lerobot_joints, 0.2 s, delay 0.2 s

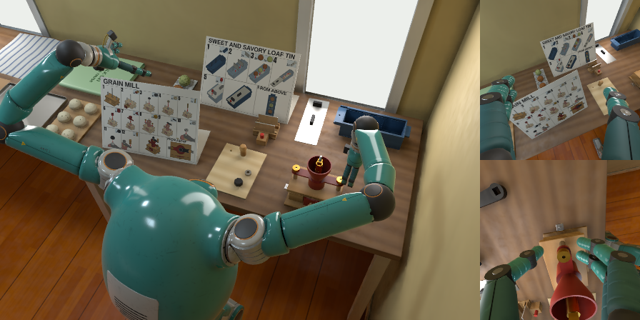R joints 108 79 -96 88 -72 81 27, 513 -357 168, -2 1 -100, -100 -3 2, 48, tips 0 -33 145, 12 33 146, -12 32 147. L joints 95 131 -30 122 -62 75 -74, 341 366 512, 79 -7 -61, -22 -96 -18, 126, tips 0 75 145, 12 -74 147, -12 -74 147. Torso joints 463. Base. Camera -409 -516 1338, 53 35 -77, 51 -86 -4
{"right_j1.pos": 107.9, "right_j2.pos": 78.5, "right_j3.pos": -96.3, "right_j4.pos": 87.6, "right_j5.pos": -71.5, "right_j6.pos": 80.6, "right_j7.pos": 26.5, "right_grip.pos": 38, "right_thumb_x.pos": 0.0, "right_thumb_y.pos": -33.2, "right_thumb_z.pos": 145.3, "right_index_x.pos": 11.5, "right_index_y.pos": 32.5, "right_index_z.pos": 146.3, "right_middle_x.pos": -11.5, "right_middle_y.pos": 32.2, "right_middle_z.pos": 146.8, "left_j1.pos": 95.3, "left_j2.pos": 130.9, "left_j3.pos": -30.2, "left_j4.pos": 122.3, "left_j5.pos": -61.7, "left_j6.pos": 75.5, "left_j7.pos": -73.9, "left_grip.pos": 100, "left_thumb_x.pos": 0.0, "left_thumb_y.pos": 75.1, "left_thumb_z.pos": 145.4, "left_index_x.pos": 11.5, "left_index_y.pos": -74.1, "left_index_z.pos": 146.5, "left_middle_x.pos": -11.5, "left_middle_y.pos": -74.1, "left_middle_z.pos": 146.5, "t1.pos": 462.7, "forward.pos": 0.0, "left.pos": 0.0, "turn_left.pos": 0.0}

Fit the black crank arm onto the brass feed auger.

{"right_j1.pos": 105.2, "right_j2.pos": 80.4, "right_j3.pos": -96.3, "right_j4.pos": 81.8, "right_j5.pos": -71.9, "right_j6.pos": 80.6, "right_j7.pos": -13.3, "right_grip.pos": 39, "right_thumb_x.pos": 0.0, "right_thumb_y.pos": -33.5, "right_thumb_z.pos": 145.4, "right_index_x.pos": 11.5, "right_index_y.pos": 32.0, "right_index_z.pos": 146.0, "right_middle_x.pos": -11.5, "right_middle_y.pos": 32.6, "right_middle_z.pos": 146.8, "left_j1.pos": 95.1, "left_j2.pos": 130.8, "left_j3.pos": -30.4, "left_j4.pos": 122.4, "left_j5.pos": -61.8, "left_j6.pos": 75.4, "left_j7.pos": -73.8, "left_grip.pos": 100, "left_thumb_x.pos": 0.0, "left_thumb_y.pos": 75.2, "left_thumb_z.pos": 145.4, "left_index_x.pos": 11.5, "left_index_y.pos": -74.1, "left_index_z.pos": 146.5, "left_middle_x.pos": -11.5, "left_middle_y.pos": -74.1, "left_middle_z.pos": 146.5, "t1.pos": 463.4, "forward.pos": 0.1, "left.pos": 0.0, "turn_left.pos": 0.0}
